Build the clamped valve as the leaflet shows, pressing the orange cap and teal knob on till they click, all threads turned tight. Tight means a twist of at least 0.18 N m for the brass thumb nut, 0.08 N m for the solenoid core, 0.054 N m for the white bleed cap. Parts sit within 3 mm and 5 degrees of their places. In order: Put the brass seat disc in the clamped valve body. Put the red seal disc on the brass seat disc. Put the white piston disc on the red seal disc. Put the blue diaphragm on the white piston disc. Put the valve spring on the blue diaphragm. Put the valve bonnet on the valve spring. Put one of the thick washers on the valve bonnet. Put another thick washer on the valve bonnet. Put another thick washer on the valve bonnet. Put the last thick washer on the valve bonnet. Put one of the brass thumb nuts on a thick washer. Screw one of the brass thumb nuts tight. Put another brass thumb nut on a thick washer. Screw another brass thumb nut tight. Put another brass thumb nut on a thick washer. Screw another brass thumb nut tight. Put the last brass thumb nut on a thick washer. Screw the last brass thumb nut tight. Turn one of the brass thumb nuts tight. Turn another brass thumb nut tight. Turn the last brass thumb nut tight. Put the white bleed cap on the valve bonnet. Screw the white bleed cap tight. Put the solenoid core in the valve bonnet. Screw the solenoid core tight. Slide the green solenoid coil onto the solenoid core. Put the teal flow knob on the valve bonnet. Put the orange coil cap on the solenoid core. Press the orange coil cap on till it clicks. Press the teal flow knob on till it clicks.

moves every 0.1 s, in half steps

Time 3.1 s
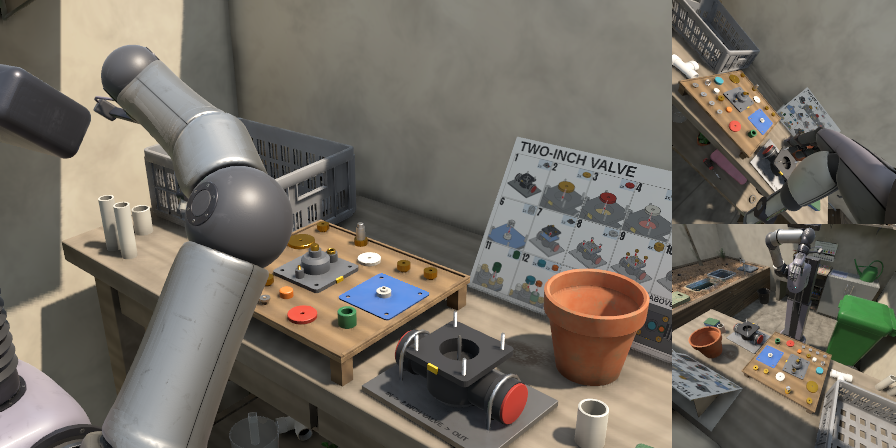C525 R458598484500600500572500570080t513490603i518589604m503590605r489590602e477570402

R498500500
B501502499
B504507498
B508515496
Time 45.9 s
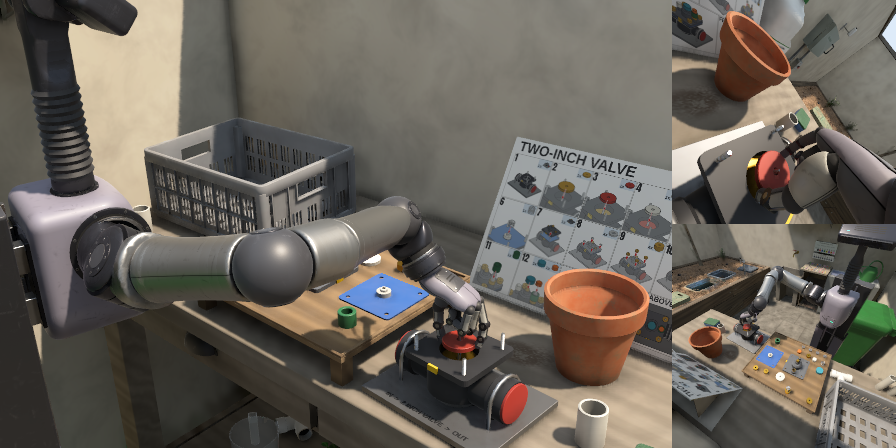C525 R540665498500600499586500449030t513510605i513568605m505537552r492536547e478606448

R500514500
R500512502
R500512502
R498510502
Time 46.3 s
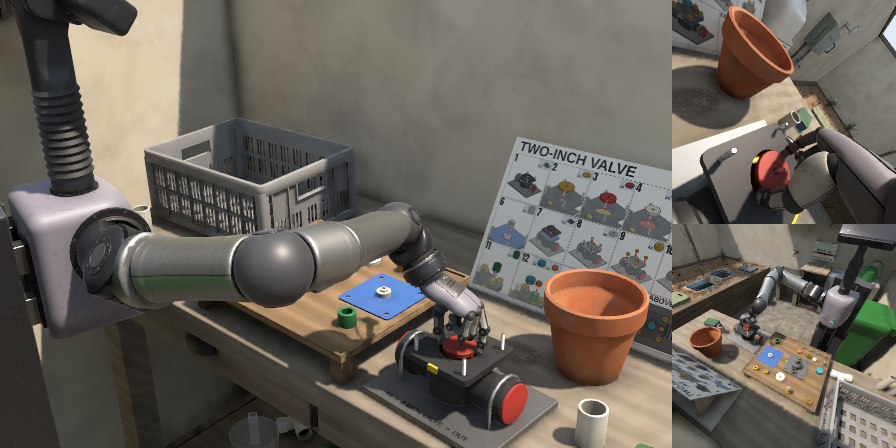C525 R540667498500600499586500449030t513510605i513568605m505537552r492536547e478606448

R498498502
hold
hold
hold
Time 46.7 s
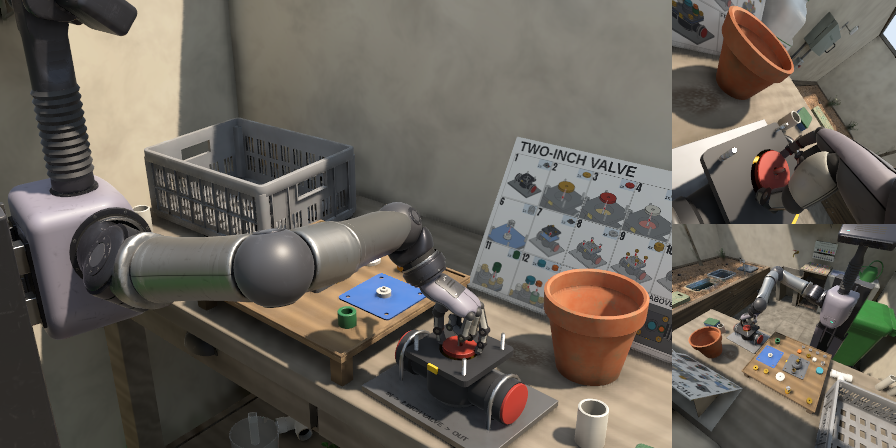C525 R540667498500600499586500449030t513510605i513568605m505537552r492536547e478606448

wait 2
R498496500
Rt500509499i501490499
Rt500503500i500497500
R498496502t500499500i500501500
Rt500498500i500502500
Rt500497500i500503500
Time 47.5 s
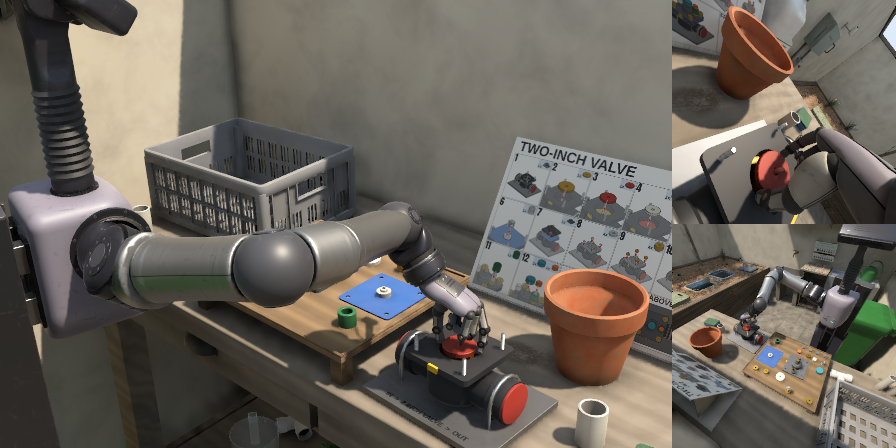C525 R540667498500600499586500449032t513508605i513569606m505537552r492536547e478606448

Rt500496500i500504500
Rt500496500i500505500m500499504r500499504
Rm500498506r500498505
Rm500498506r500499506
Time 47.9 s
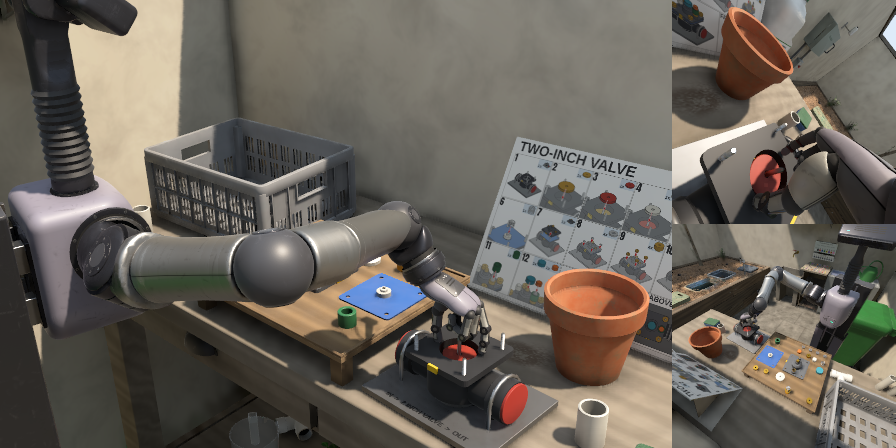C525 R540667498500600499586500449038t513504605i513574606m505536556r492534550e478606448

R498490500m500500505r500499505
R498482500m500501504
R498470500m500501503r500500502
R498460502
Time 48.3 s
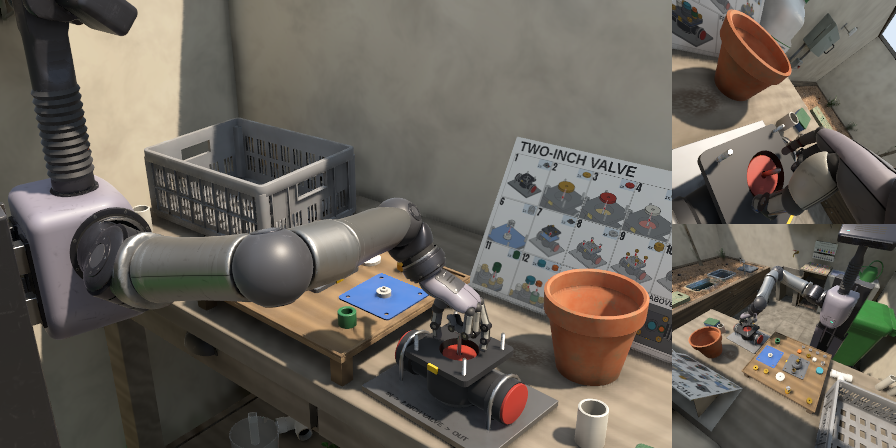C525 R540665498500600499586500449039t513503605i513575606m505536561r492534555e478606448

R498448506
R493440516m500500501
R483446549500496500500t500505500i500495500m500501500
R471462586500492500500t499500500i500501500
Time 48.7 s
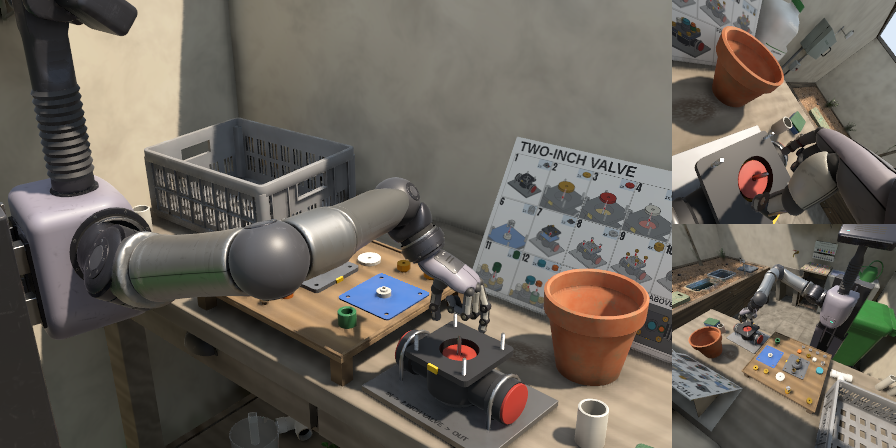C525 R539657500500600499586500449038t513504605i513574606m505536562r492534555e477603449

R461478618500490500500t500504500i500496500
R456490632500490500500t500499500i500501500m500500501
R454498635500490500500
R454500635500488500500
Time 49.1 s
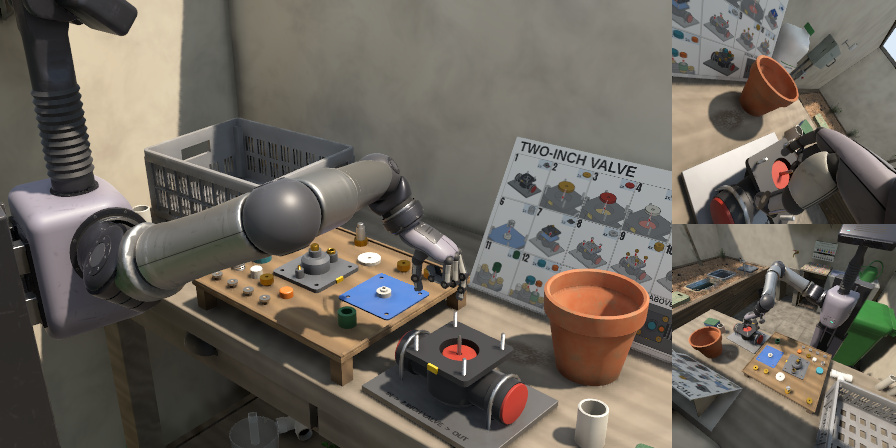C525 R534654518500600499589499454037t513505605i513573606m505537563r492534555e481595462

R454500635500488500500
R454500637500488500500t500501500
R454500637500488500500t500506500i500495500m500500499r500500499e515486611
R452500637502488500500t500499500i500501500r500500501
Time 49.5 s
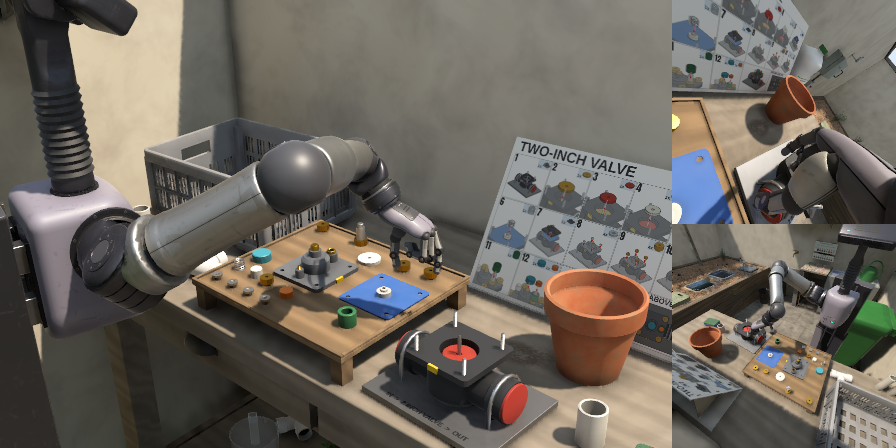C525 R527654539501600499591499459036t513506605i513573606m505537563r492534555e484590479

R452500635502488500500t500504500i500496500r500500499
R454498633502490500500t500498500i500502500r500500501
R454498629500490500500
R456500624500490500500i500502500m500500501
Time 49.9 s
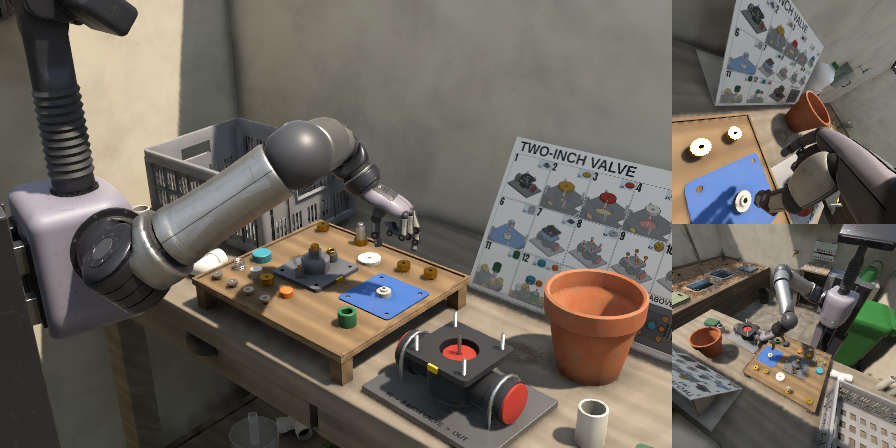C525 R520654560500600499593499464035t513507605i513572606m505537562r492534556e484589496

R459500614500490498500t500499500
R462500606502490498500
R466504596502492498500
R469508586502492500500i500501500
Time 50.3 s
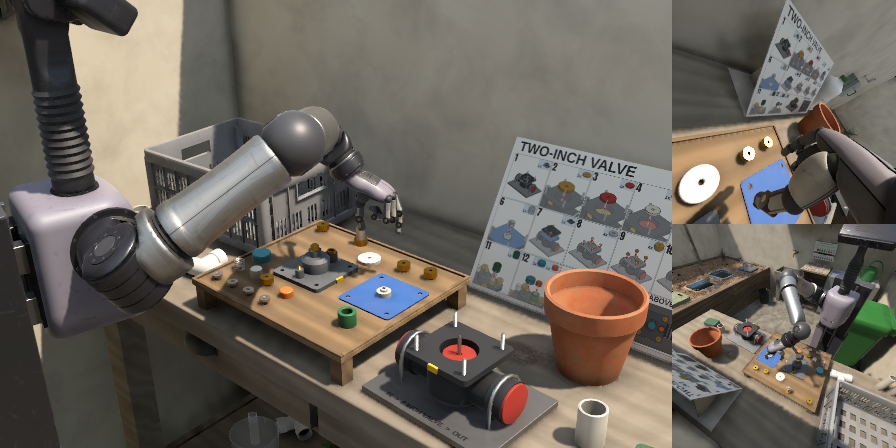C525 R514655577501600499595499469036t513506605i513573606m505537563r492534556e481591511

R473518575500494500500t500505500i500497500m500500499r500500499
R478528561500494500500t500501500i500499500
R484538541t500504500i500497500
R491542523t500498500i500501500
